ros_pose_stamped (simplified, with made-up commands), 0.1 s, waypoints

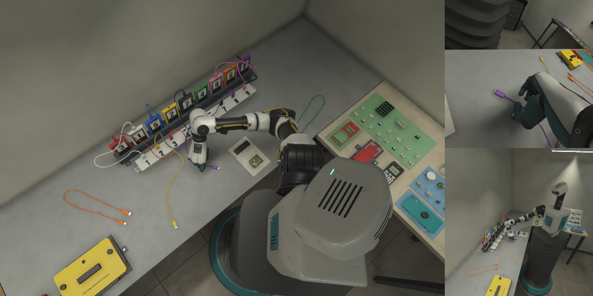R 305 -308 29, -14 2 -99, 13 99 0, 7, tips 18 31 106, 18 63 108, 6 43 74, -10 40 66, -22 39 59. Base. Camera 203 67 1143, 3 -38 -93, -100 -9 1
pose: {position: {x: 0.3054, y: -0.3075, z: 0.0294}, orientation: {x: -0.066, y: -0.995, z: -0.005, w: 0.069}}
gripper: {position: 0.0069}
thumb: {thumb_x: 0.0176, thumb_y: 0.0312, thumb_z: 0.1062}
index: {index_x: 0.0178, index_y: 0.0629, index_z: 0.1076}
middle: {middle_x: 0.0062, middle_y: 0.0433, middle_z: 0.0742}
ring: {ring_x: -0.0101, ring_y: 0.0404, ring_z: 0.0661}
little: {little_x: -0.0217, little_y: 0.0392, little_z: 0.0593}
base: {forward: 0.0000, left: 0.0000, turn_left: 0.000}

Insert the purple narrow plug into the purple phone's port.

pose: {position: {x: 0.2871, y: -0.3018, z: 0.0045}, orientation: {x: -0.066, y: -0.996, z: -0.009, w: 0.062}}
gripper: {position: 0.0063}
thumb: {thumb_x: 0.0175, thumb_y: 0.0311, thumb_z: 0.1062}
index: {index_x: 0.0175, index_y: 0.0634, index_z: 0.1076}
middle: {middle_x: 0.0061, middle_y: 0.0433, middle_z: 0.0743}
ring: {ring_x: -0.0101, ring_y: 0.0401, ring_z: 0.0664}
little: {little_x: -0.0212, little_y: 0.0389, little_z: 0.0583}
base: {forward: -0.0003, left: -0.0002, turn_left: 0.000}
